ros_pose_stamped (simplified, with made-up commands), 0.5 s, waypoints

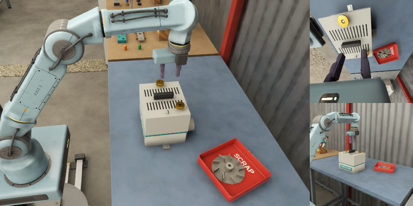R 620 59 241, 0 1 -100, 100 6 0, 41. Base. Camera 437 -581 715, 13 72 -68, 99 -15 3
pose: {position: {x: 0.6202, y: 0.0590, z: 0.2415}, orientation: {x: -0.685, y: -0.728, z: -0.002, w: 0.003}}
gripper: {position: 0.0414}
base: {forward: 0.0000, left: 0.0000, turn_left: 0.000}

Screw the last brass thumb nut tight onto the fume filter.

pose: {position: {x: 0.6242, y: 0.0331, z: 0.2231}, orientation: {x: -0.229, y: -0.973, z: -0.002, w: 0.001}}
base: {forward: 0.0000, left: -0.0001, turn_left: 0.000}
